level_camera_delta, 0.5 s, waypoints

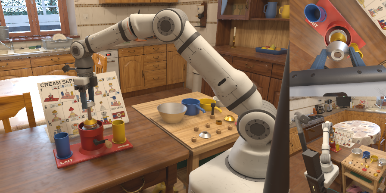R -246 355 933, 0 100 0, 22 0 97, 56. Base. Camera 582, -1 33 94, 100 3 0

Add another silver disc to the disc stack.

R499523501500500500492
